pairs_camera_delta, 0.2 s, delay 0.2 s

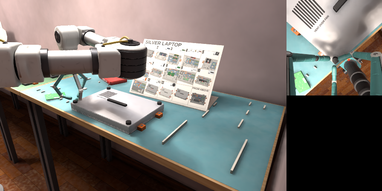R -299 35 925, 1 92 39, -38 36 -85, 27, tips 0 -20 168, 17 10 167, -17 10 167. Base. Camera 418, -1 -92 -39

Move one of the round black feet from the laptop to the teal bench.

position x=-1 y=+10 z=+4 thumb thumb_x=+0 thumb_y=+0 thumb_z=+0 index index_x=+0 index_y=+0 index_z=+1 middle middle_x=-1 middle_y=+0 middle_z=+1 | base forward=+0 left=+0 turn_left=+0.0
